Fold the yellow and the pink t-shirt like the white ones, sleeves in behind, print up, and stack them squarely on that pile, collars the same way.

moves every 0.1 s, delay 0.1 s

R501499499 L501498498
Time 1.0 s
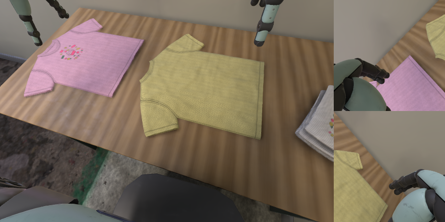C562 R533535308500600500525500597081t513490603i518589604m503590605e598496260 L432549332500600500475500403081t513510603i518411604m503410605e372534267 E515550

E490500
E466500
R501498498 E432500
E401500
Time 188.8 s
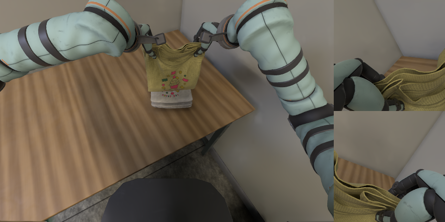C558 R522571345469594515495483598003t512531604i520546605m503547605e591582294 L490571343530594518505518402002t513471605i518457606m502455604e407552302 E500552

hold
hold
hold
hold
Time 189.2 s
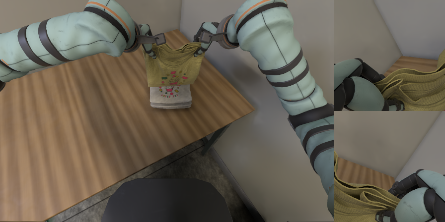C559 R521571345468594515495483598003t512531604i520546605m503547605e590581293 L490571343530594518505517402002t513471605i518457606m502455604e406552301 E500552

hold
hold
hold
hold
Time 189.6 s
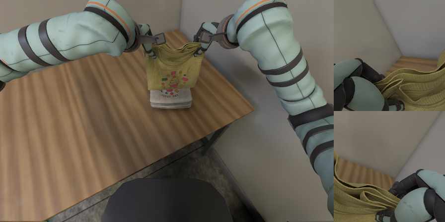C559 R521571345468594515495483598003t512531604i520546605m503547605e590581293 L490572343530594518505517402002t513471605i518457606m502455604e406552301 E500552

hold
hold
hold
hold
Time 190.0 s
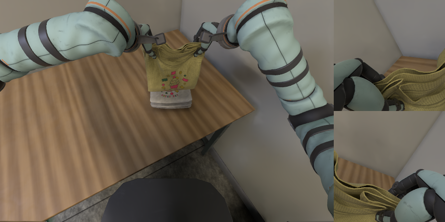C559 R521571345469594515495483598003t512531604i520546605m503547605e590581294 L490571343530594518505517402002t513471605i518457606m502455604e406552301 E500552

hold
hold
hold
hold
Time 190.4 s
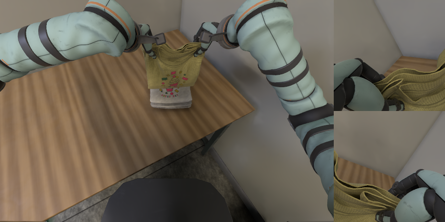C559 R521571345469594515495483598003t512531604i520546605m503547605e590581293 L490571343530594518505517402002t513471605i518457606m502455604e406552301 E500552

hold
hold
hold
hold
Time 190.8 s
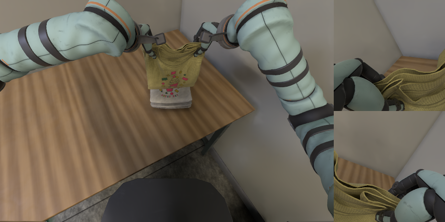C559 R521571345469594515495483598003t512531604i520546605m503547605e590581294 L490571343530594518505517402002t513471605i518457606m502455604e406552301 E500552

hold
hold
hold
hold
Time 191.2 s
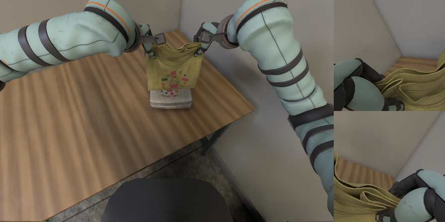C559 R521571345469594515495483598003t512531604i520546605m503547605e590581293 L490571343530594518505517402002t513471605i518457606m502455604e406552301 E500552

hold
hold
R500499498 L500499498
R500500496499500500500 L500500496499500500500
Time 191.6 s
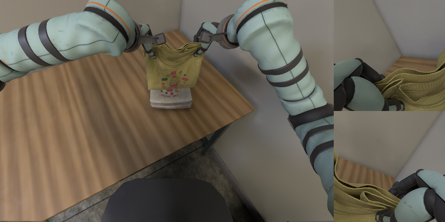C559 R521571345468594515495483598003t512531604i520546605m503547605e590581293 L490571343530594518505517402002t513471605i518457606m502455604e406552301 E500552

R500502494498500500500 L499502494498500500500
R500503493497501500500 L499503493497501500500
R500504492496501500500 L499504492496501500500
R500504491496500500500 L499505491496500500500
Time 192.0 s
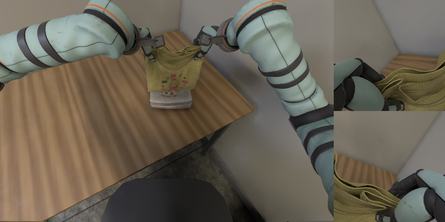C559 R521573343469594511495486599003t512531604i520545605m503547605e591582293 L490573341530594514504514401002t513471605i518457606m502455604e405552301 E500552

R501505491496500499500 L498506491496500500500
R501506491495501499500 L498506491495501500500
R500507491495501500500m501491495 L499506492495501500500
R500506493495500500500 L499506494495500500500
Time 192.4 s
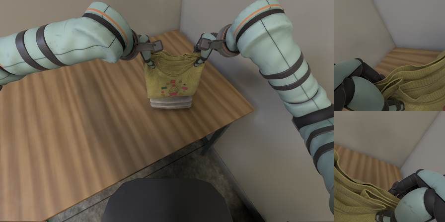C559 R522576339469595505496493600003t512530604i520545605m504546605e592581293 L489576338530595508504507400002t513471605i518457606m502455604e404552300 E500552

R500506494495500500500 L499506495495500500500
R500506496496500500500 L499506497495500500500
R500505500496500500500m499491496 L500505500495500499500
R500505503496500500500 L500505502496500499500
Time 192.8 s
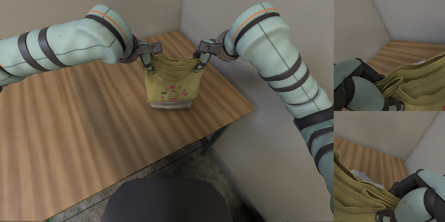C558 R522580337469595499496500600003t513530604i520545605m505546605e593581292 L489580336531595501504500400002t513471605i518457606m502455604e404553300 E500552

R500505506496500500500t504528486 L500505505496500500500
R500505508496500500500e493504502 L499505508496500500500
R500505510496500500500e492503503 L499505510496501500500
R500505511496500499500e492502503 L500505511496500500500
